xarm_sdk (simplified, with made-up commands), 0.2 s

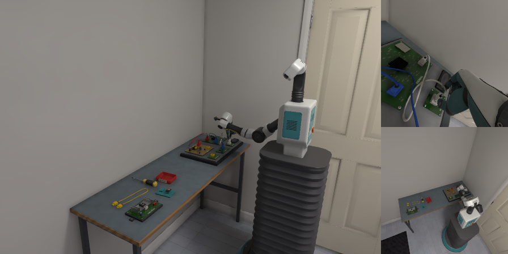R 559 -384 100, -2 -1 -100, 0 -100 1, 9, tips 15 30 124, 16 64 125, 6 43 73, -10 40 66, -21 39 59. Base. Camera -298 1608 888, 50 -81 -31, -85 -53 1
arm.set_servo_cartesian([558.7, -383.9, 99.6, 179.7, 1.0, 0.1])
arm.set_gripper_position(75)
arm.move_thumb(15.2, 29.9, 123.9)
arm.move_index(15.6, 63.9, 125.5)
arm.move_middle(6.3, 43.0, 73.3)
arm.move_ring(-9.8, 39.9, 65.6)
arm.move_little(-21.2, 38.6, 58.9)
base.move(0.0, 0.0, 0.0)

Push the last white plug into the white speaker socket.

arm.set_servo_cartesian([558.9, -385.4, 99.4, 179.7, 1.0, 0.1])
arm.set_gripper_position(39)
arm.move_thumb(15.2, 32.9, 123.9)
arm.move_index(15.6, 58.9, 125.5)
arm.move_middle(6.1, 43.2, 74.1)
arm.move_ring(-9.9, 39.8, 66.0)
arm.move_little(-20.8, 38.5, 59.3)
base.move(-0.1, 0.0, 0.0)
